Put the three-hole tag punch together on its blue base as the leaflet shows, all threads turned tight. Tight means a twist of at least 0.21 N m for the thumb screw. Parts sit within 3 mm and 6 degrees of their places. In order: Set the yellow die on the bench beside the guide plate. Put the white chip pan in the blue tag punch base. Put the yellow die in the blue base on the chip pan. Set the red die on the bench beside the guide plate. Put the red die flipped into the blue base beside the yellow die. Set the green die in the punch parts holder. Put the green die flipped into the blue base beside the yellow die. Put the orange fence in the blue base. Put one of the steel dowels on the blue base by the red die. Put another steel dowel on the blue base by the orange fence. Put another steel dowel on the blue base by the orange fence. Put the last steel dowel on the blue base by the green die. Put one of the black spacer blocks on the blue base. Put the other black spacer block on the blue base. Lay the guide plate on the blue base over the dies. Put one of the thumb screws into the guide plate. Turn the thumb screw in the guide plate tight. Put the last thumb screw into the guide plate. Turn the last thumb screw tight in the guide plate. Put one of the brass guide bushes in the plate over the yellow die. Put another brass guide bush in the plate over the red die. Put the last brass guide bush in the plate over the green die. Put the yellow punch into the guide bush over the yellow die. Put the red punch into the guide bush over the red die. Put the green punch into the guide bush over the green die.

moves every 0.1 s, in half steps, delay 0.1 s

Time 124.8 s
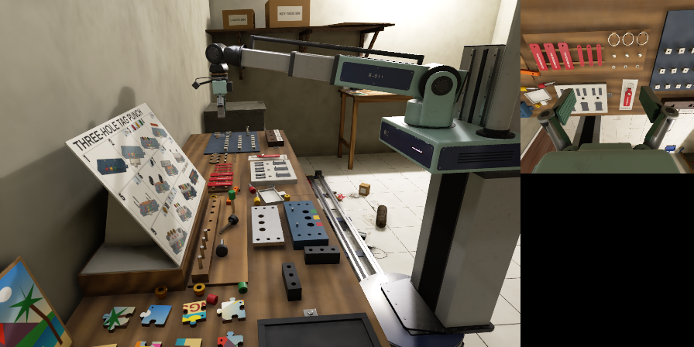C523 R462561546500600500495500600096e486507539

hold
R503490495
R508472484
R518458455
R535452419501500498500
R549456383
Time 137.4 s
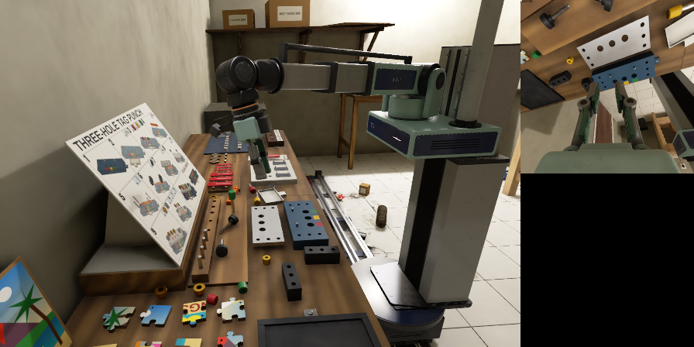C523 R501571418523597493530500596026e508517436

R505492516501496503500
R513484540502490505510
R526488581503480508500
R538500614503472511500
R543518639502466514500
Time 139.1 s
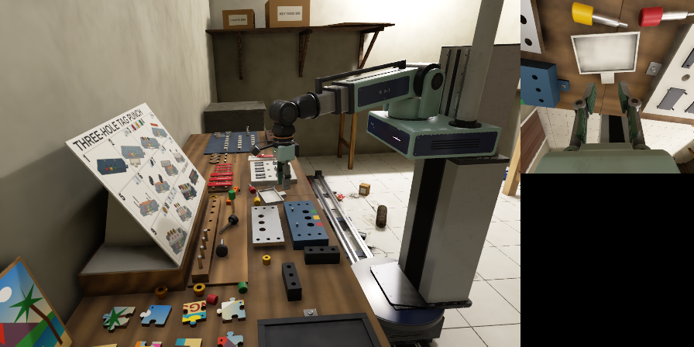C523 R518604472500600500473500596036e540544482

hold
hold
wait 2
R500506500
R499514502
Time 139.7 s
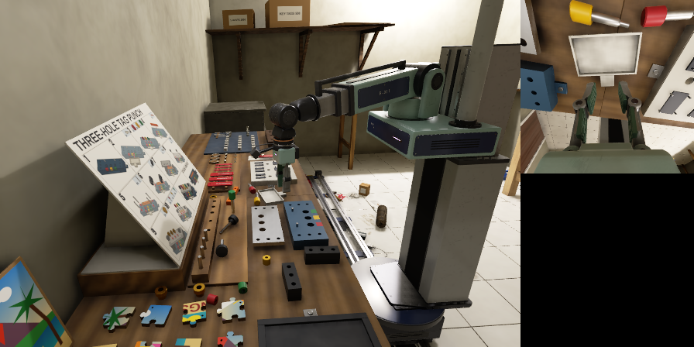C523 R518605472500600500473500596036e540545482

R499522502
R499526502
R500524500
R500520500
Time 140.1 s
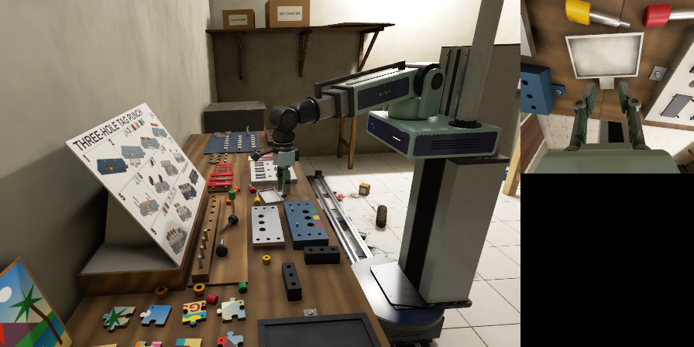C523 R518608472500600500473500596036e540547482

R500514500
hold
hold
R500500500500500500482
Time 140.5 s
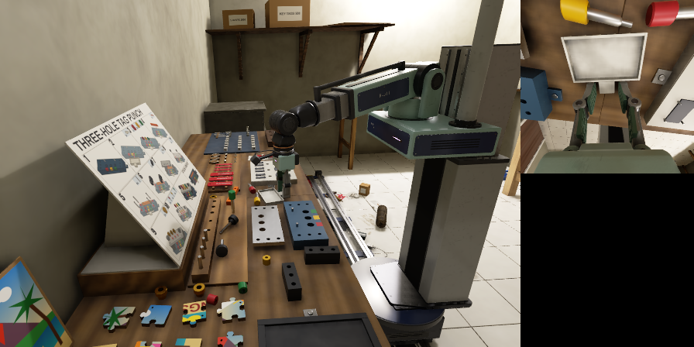C523 R518611472500600500473500596036e540550482

hold
hold
hold
hold
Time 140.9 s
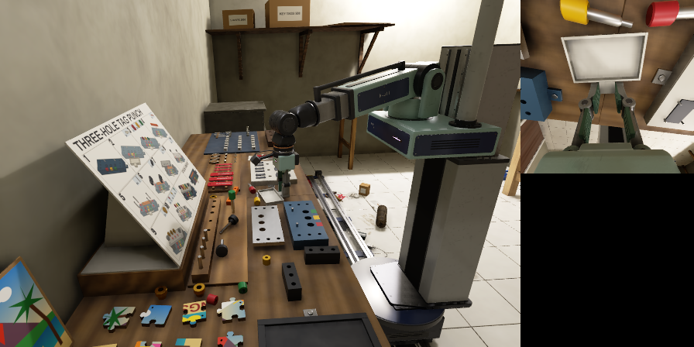C523 R517611472500600500473500596023e540550482

hold
R500500500500500500493
R500500500500500500504
hold
hold
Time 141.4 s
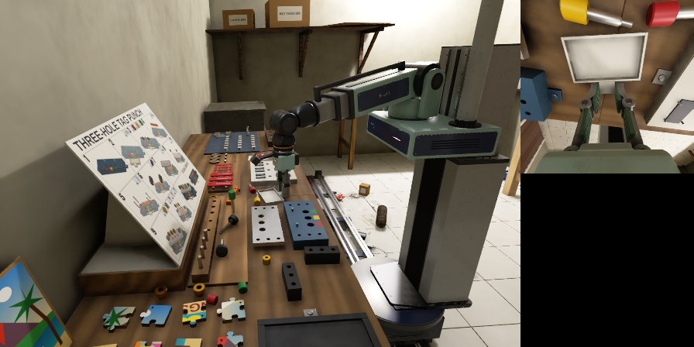C523 R517611472500600500473500596023e540550482

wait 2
R501480498
R506456492
R526430471500502500500
R551420445500506500500
R578426418500512500500
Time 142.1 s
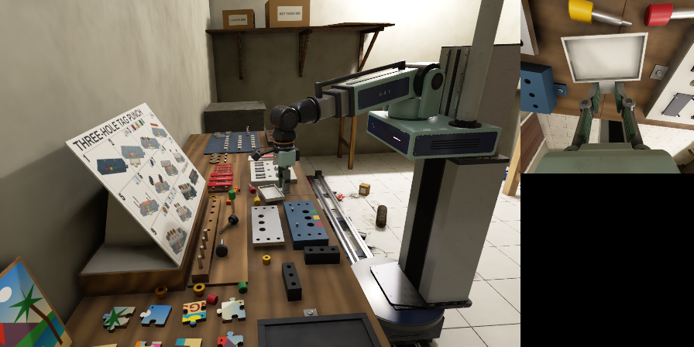C523 R518606471500600500473500596023e541545481

R595444398500516500500
R605466387500518500500
R610482381500518500500
R611496379498520499500
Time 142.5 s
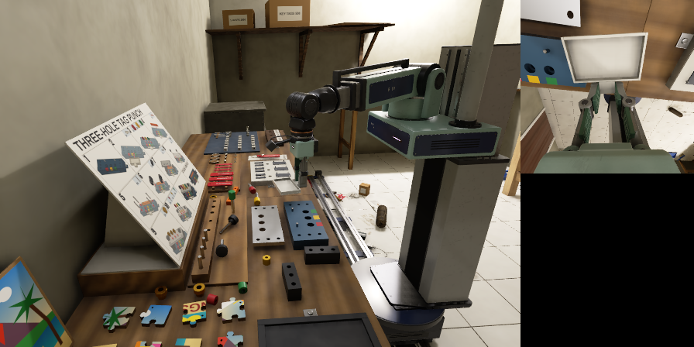C523 R532596457500600501480499598023e553537470

R613508380498520499500
R611520379498518499500
R606534386498516499500
R582552405498512499500
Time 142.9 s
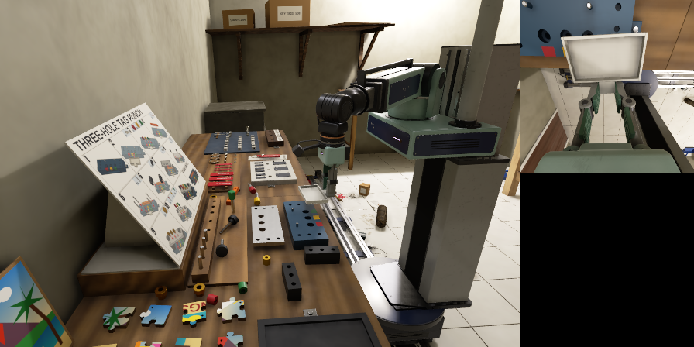C523 R549596438499600501491499600023e567537455

R553566433
R520570461
R498564481
R490544493
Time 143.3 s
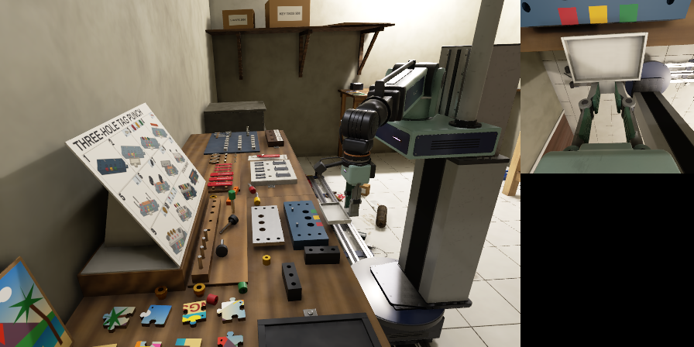C523 R560604426500600500496500600023e575544445

hold
hold
hold
hold
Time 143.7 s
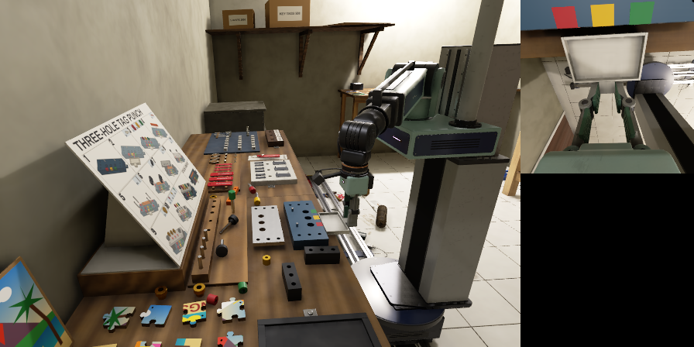C523 R559610425500600500496500600023e574549444

R495498502
R490498502498498499500
R488498501
R491498500
R491500500
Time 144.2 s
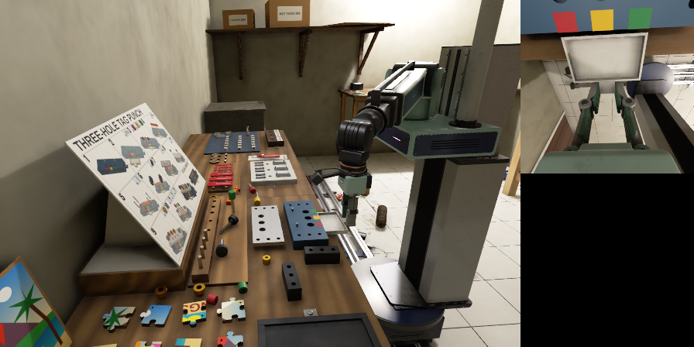C523 R558610425500600499495501600023e573549445

R494500499
hold
hold
hold
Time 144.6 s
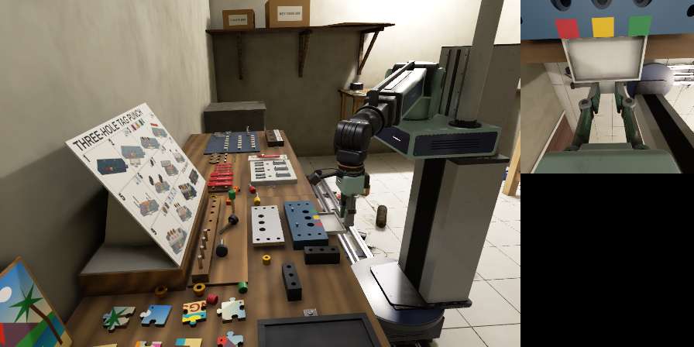C523 R556610425501600499495501600023e572549445

R493500501
R487500500
R476500499
R469498500
R464498500
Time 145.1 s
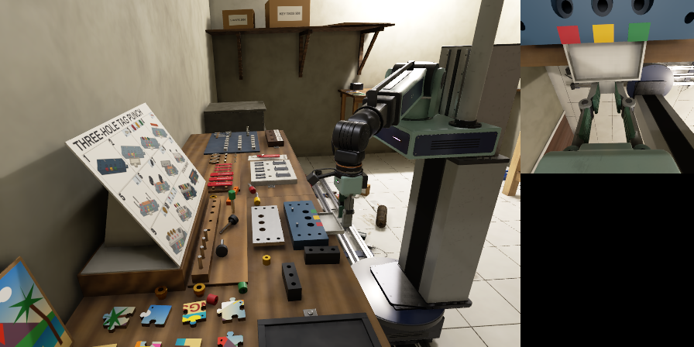C523 R555610425500600499495501600023e570549444

R460500500
R461500498
R461500498
R461500498
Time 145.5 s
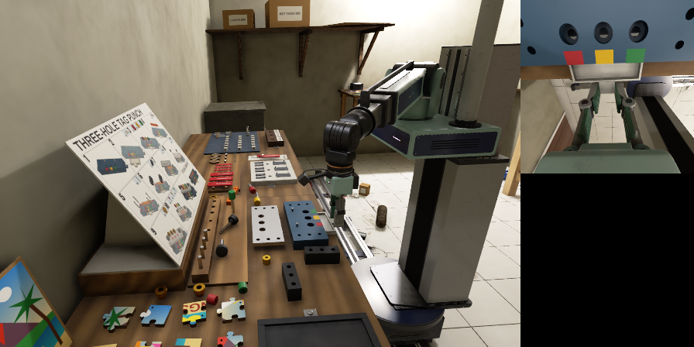C523 R549610425501600499495501600023e565549444

R462500499
R469498500
R478500500500500500510
R487500500500500500509
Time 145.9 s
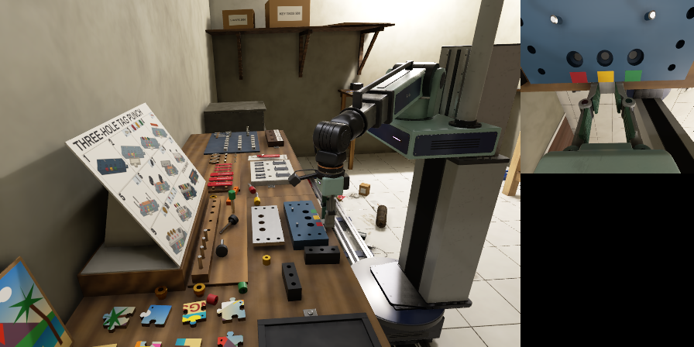C523 R543610424501600499495501600023e560549443

hold
hold
hold
hold
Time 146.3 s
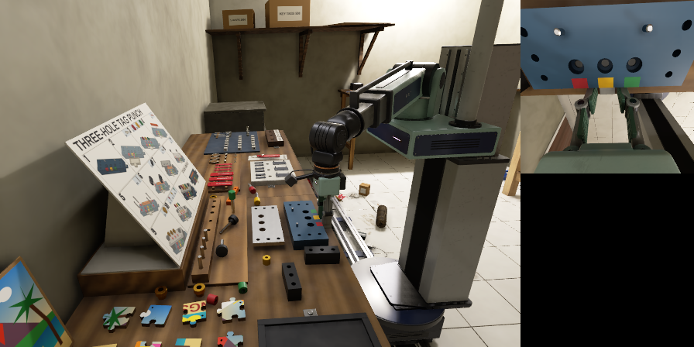C523 R541610424501600499495501600032e558549443

R504482500
R507464499
R501442494500502500500
R487432482500504500497
R453436456502506501500
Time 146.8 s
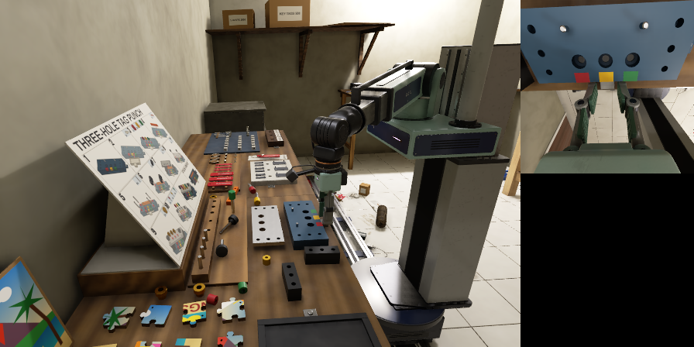C523 R542605424501600499495501600032e559545443

R420446428502510501500
R394464405502512501500
R381480394500514500500
R378496392500514500500
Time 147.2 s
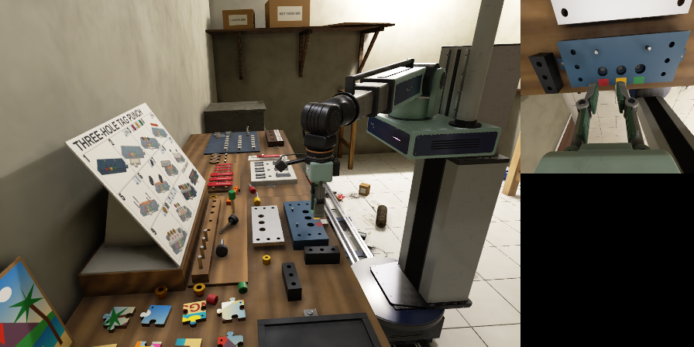C523 R532596415500600500500500600029e550538433

R378508392500516500500
R379520393500514500500
R389528401499514502500
R412536421499510502500
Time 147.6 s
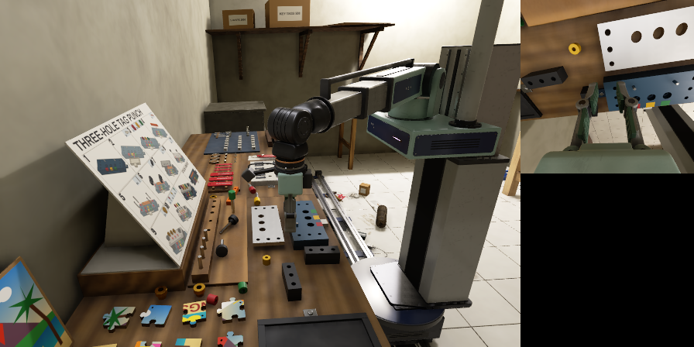C523 R513597398501600500508500600029e531539416

R441538448
R469530473500504500500
hold
hold
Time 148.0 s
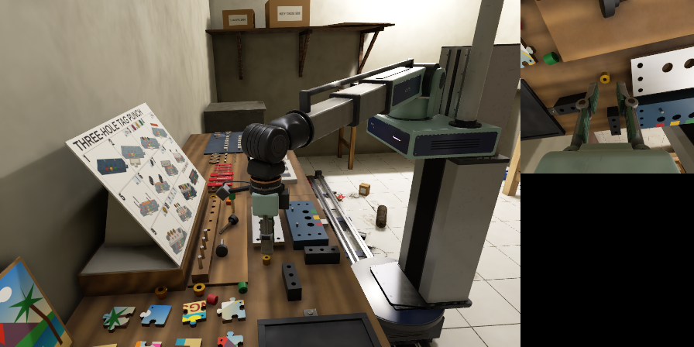C523 R502602388500600500512500599029e519543405

hold
hold
R500506500
R500512500
R500522500
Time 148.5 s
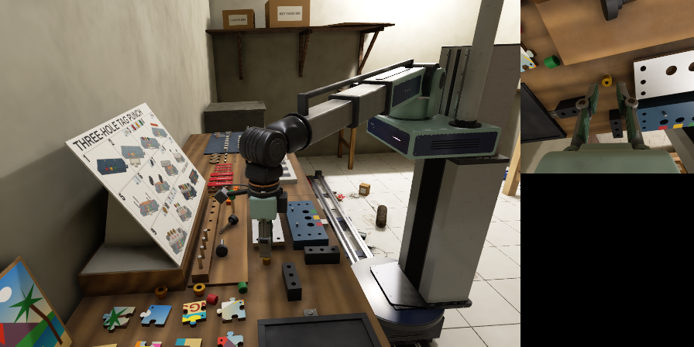C523 R501603387500600500513500599029e519544405

R500526500
R500526500
R500522500
hold
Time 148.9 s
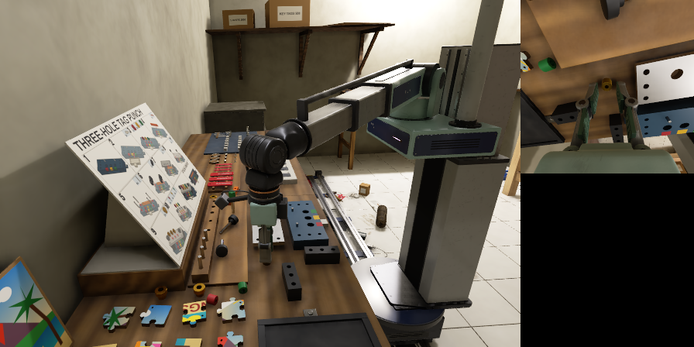C523 R501607387500600500513500599029e519547405

hold
hold
R500500500499500502481
hold
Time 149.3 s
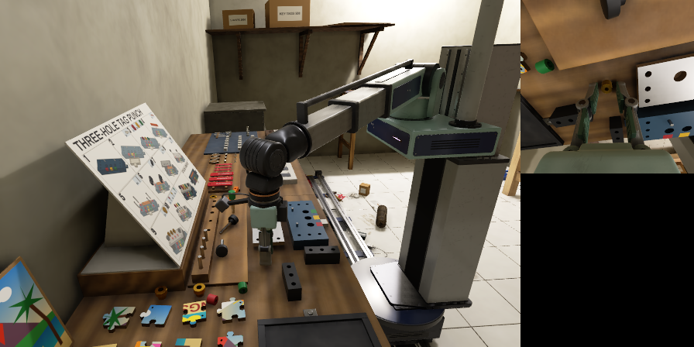C523 R501608387500600500513500599029e519549405

hold
R500500500500500500500
hold
R500500500500500500493
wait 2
R502482501
R507464508
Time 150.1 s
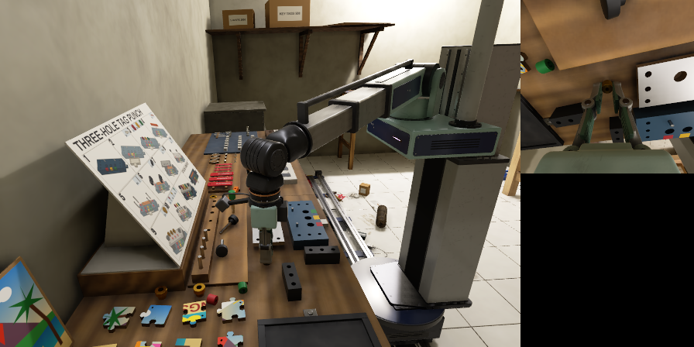C523 R501608387500600500513500599017e519549405

R525444531
R547436558
R569442585
R584454604
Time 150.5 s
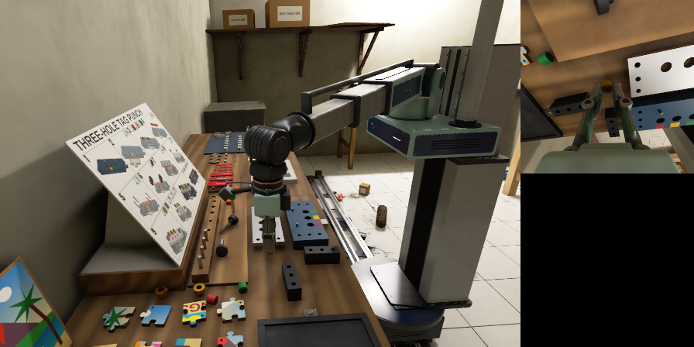C523 R504602391500600500513500599017e522543409

R592472614
R593486617
R592498614
R585508606
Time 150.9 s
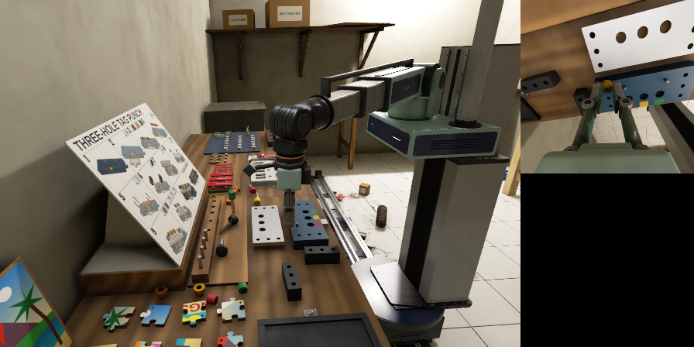C523 R518596408499600500513500599017e536538425

R566520581
R544526554
R522522527
R510514512
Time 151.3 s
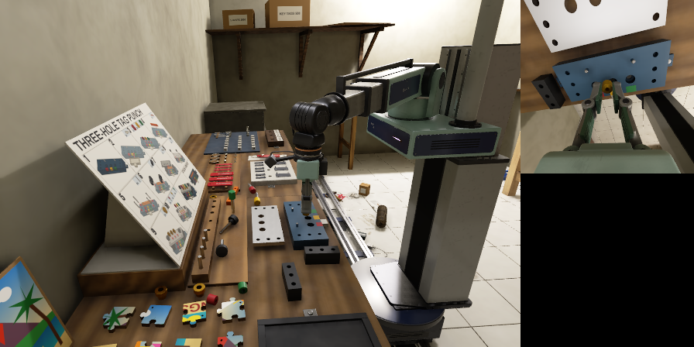C523 R529598422499600500513501599017e547539440

hold
hold
hold
R500504500
R500508500501500503500
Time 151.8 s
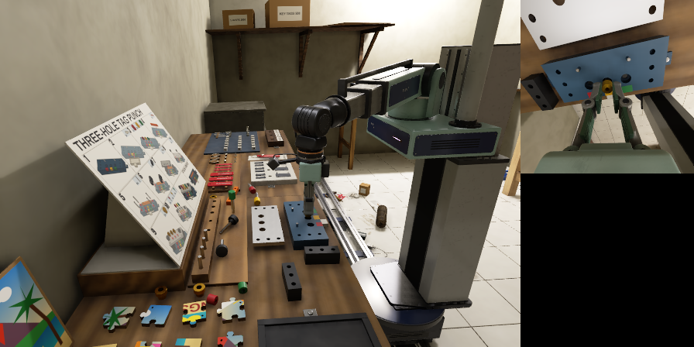C523 R530600424500600500513500599017e549541441

R500510500
R500510500
R500510500
R500508500
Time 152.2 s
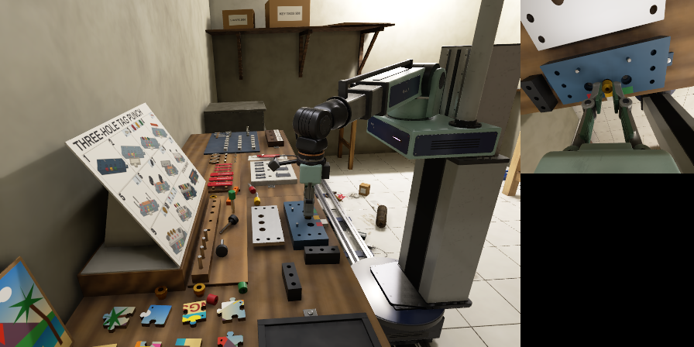C523 R530601424499600500513500599017e549542441

R500506500
hold
hold
hold
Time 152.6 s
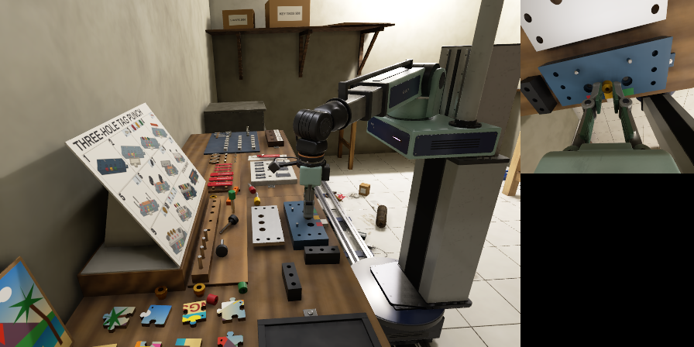C523 R530602424498600500513500599017e549543441

R500506500
R500512500
R500514500
R500510500500500500510
hold
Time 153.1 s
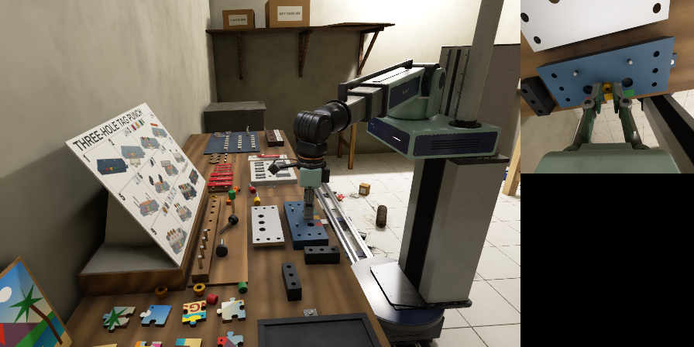C523 R530603424498600500513500599017e549544441

hold
hold
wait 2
R500480500
R497458496
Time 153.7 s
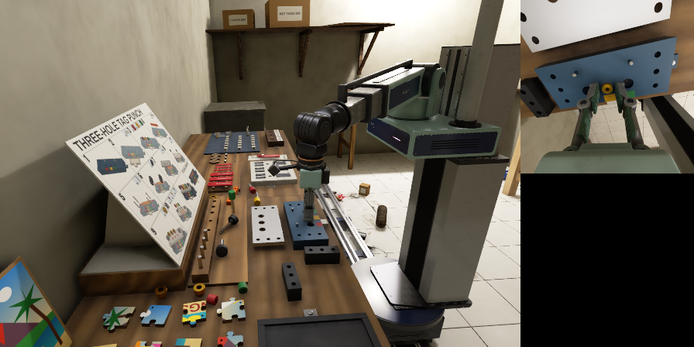C523 R530604424498600500513500599027e549544441

R484442483500502504500
R468440461502504510497
R441452427503508515500
R419468400503510520500
